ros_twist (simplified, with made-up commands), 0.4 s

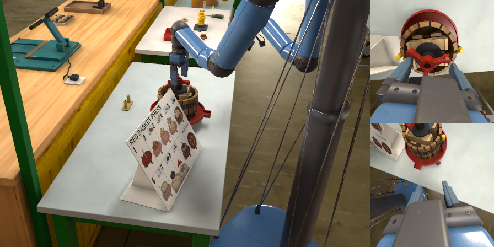R 420 -207 1039, 27 47 -84, 87 -50 0, 51. L 543 25 984, 0 -1 -100, 23 -97 0, 94. Base. Camera -481 1304 1761, 52 -67 -53, -78 -62 3

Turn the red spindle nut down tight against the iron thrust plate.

right_twist: {linear: {x: 0.000, y: 0.000, z: 0.000}, angular: {x: 0.00, y: 0.00, z: 0.00}}
right_gripper: {position: 0.051}
left_twist: {linear: {x: -0.015, y: 0.001, z: -0.001}, angular: {x: 0.00, y: 0.00, z: -1.44}}
left_gripper: {position: 0.094}
cmd_vel: {linear: {x: 0.000, y: 0.000}, angular: {z: 0.000}}
